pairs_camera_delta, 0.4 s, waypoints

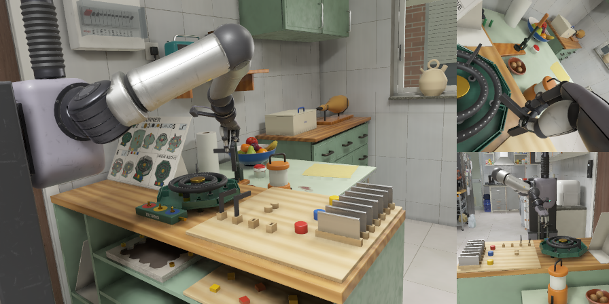R -1 -9 1111, 0 98 20, 36 -19 91, 1, tips 12 32 105, 20 45 106, 5 46 105, -8 36 47. Base. Camera 390, -8 -98 -20

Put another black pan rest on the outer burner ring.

position x=-11 y=+14 z=+46 rotation rx=-1.4 ry=-21.2 rz=-3.3 grip=-1 thumb thumb_x=+2 thumb_y=+15 thumb_z=-5 index index_x=-2 index_y=-8 index_z=-3 middle middle_x=+0 middle_y=-7 middle_z=-4 ring ring_x=+0 ring_y=+0 ring_z=+0 | base forward=+0 left=+0 turn_left=+0.0
